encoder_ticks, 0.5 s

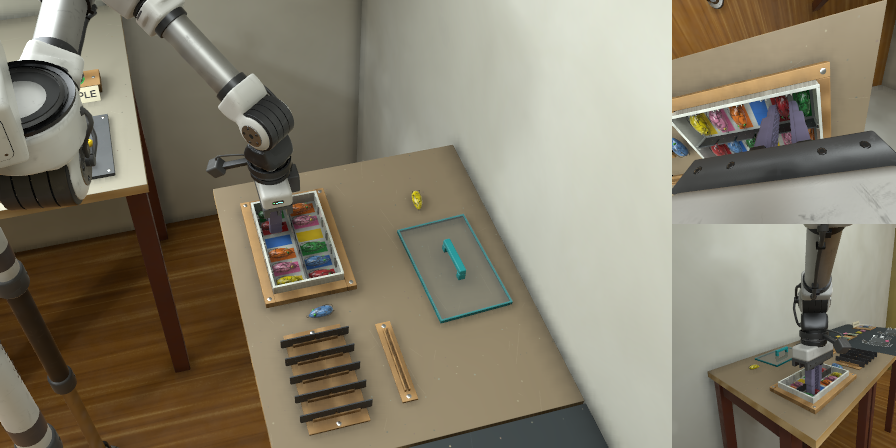R joints -74 105 120 133 100 58 -51, 555 94 20, 0 1 -100, 12 99 1, 16. Torso joints 643. Base. Camera 303 -786 1071, 25 60 -76, 93 -38 0
1204,3243,3414,3567,3186,2711,1467,16,643,0,0,2048

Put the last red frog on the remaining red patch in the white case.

1210,3242,3413,3570,3188,2714,1458,31,643,0,0,2048
